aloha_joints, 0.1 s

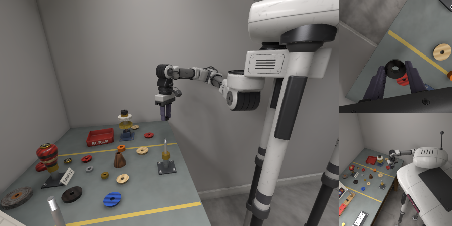R joints 58 97 -75 133 -75 96 79, 576 54 144, 1 0 -100, 4 100 0, 35. Torso joints 635. Base. Camera 192 670 421, 48 -81 -33, -87 -50 -2
[1.012, 1.690, -1.305, 2.313, -1.308, 1.684, 1.372, 0.32, 0.635, 0.000, 0.000, 0.000]

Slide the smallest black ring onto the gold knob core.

[0.897, 1.740, -1.259, 2.340, -1.233, 1.676, 1.460, 0.23, 0.635, 0.000, 0.000, 0.000]
